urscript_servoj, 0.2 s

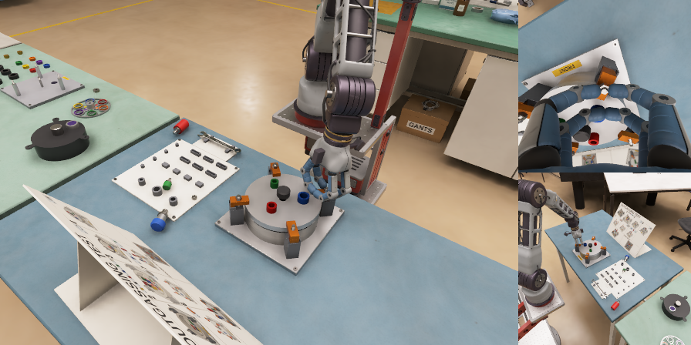R joints -33 21 120 -10 36 -29, 693 234 88, 12 -5 -99, 35 94 0, 8, tips 19 -12 130, 18 12 130, -18 6 129, -18 -6 130. Torso joints 421. Base. Camera 1277 475 665, -62 -45 -64, -60 80 2
servoj([-0.5679, 0.3635, 2.0905, -0.1808, 0.6210, -0.5058])
rq_move(239)
set_thumb([0.019, -0.012, 0.130])
set_index([0.018, 0.012, 0.130])
set_middle([-0.018, 0.006, 0.129])
set_ring([-0.018, -0.006, 0.130])
set_torso([0.421])
set_base([0.000, 0.000, 0.0000])

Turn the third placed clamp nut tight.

servoj([-0.5727, 0.3749, 2.0745, -0.2036, 0.6873, 0.0055])
rq_move(255)
set_thumb([0.018, -0.005, 0.126])
set_index([0.018, 0.000, 0.123])
set_middle([-0.018, -0.004, 0.123])
set_ring([-0.018, 0.004, 0.123])
set_base([0.000, 0.000, 0.0003])
